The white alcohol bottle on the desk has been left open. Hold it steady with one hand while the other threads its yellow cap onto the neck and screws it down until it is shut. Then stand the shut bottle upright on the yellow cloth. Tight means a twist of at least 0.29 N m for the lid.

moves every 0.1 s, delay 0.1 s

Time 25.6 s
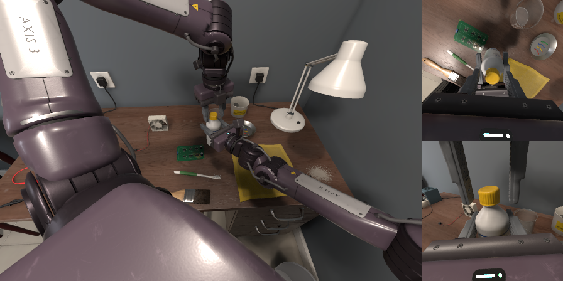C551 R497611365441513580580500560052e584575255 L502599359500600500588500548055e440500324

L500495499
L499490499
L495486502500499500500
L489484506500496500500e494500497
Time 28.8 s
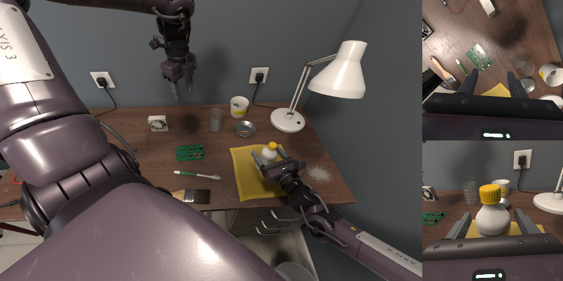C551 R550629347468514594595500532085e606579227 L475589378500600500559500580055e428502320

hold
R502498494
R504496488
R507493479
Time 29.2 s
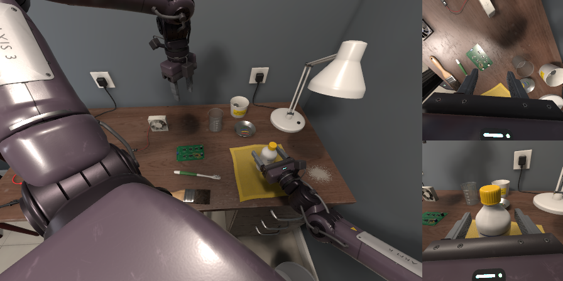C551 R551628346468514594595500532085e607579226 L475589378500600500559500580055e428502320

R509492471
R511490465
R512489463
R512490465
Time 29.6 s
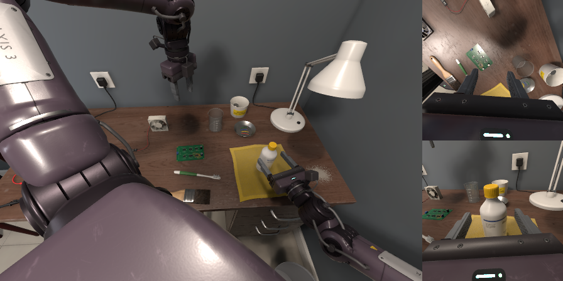C551 R554625334469514594595500532085e612575216 L475589378500600500559500580055e428502320

R510491470e509488475
R507493478e506490483
R505495485e503494489
hold
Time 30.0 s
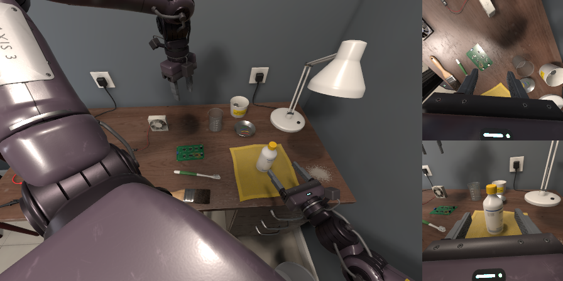C551 R559621322469514594595500532085e616570205 L475589378500600500559500580055e428502321

R500499497
hold
hold
hold
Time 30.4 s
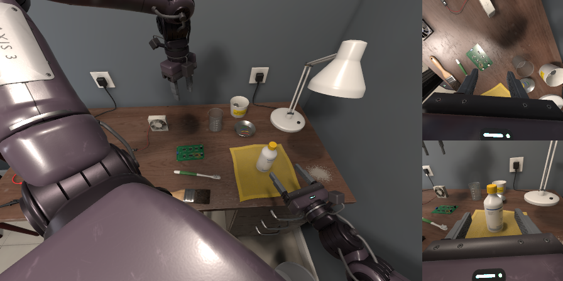C551 R559621320468514594595500532085e617569203 L475589378500600500559500580055e428502321

hold
hold
hold
hold
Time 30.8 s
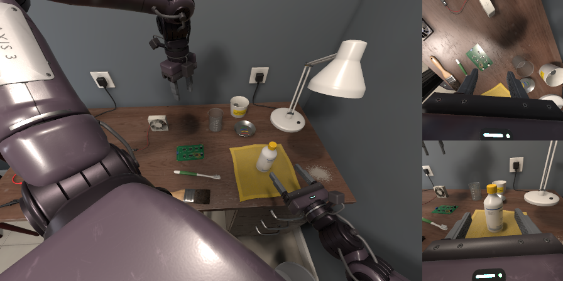C551 R559621320468514594595500532085e617569203 L475589378500600500559500580055e428502321

R500499499
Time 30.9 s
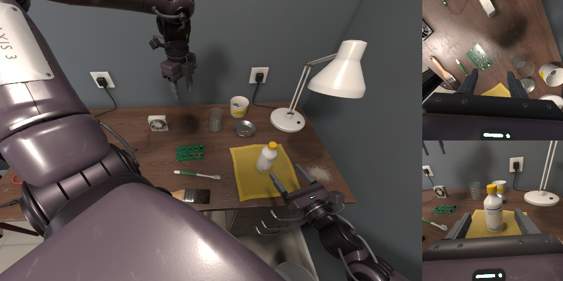C551 R559621320468514594595500532085e617569203 L475589378500600500559500580055e428502321

done
